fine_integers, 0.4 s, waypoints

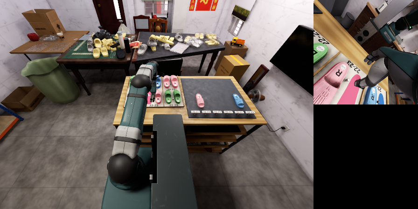R -25 -535 88, 10 3 -99, 2 100 3, 67, tips 15 5 124, 21 87 125, 4 88 125. Base. Head -90 50. Camera -57 96 747, 0 -64 -77, -100 0 0
-2475,-53521,8824,281,30440,460,6726,1501,540,12407,2132,8747,12544,379,8786,12538,0,0,0,-15698,8724

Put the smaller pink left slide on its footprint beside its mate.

-2674,-53520,8790,278,30410,456,6710,1511,570,12409,2134,8742,12547,382,8803,12541,-6723,-5,15,-15694,8725
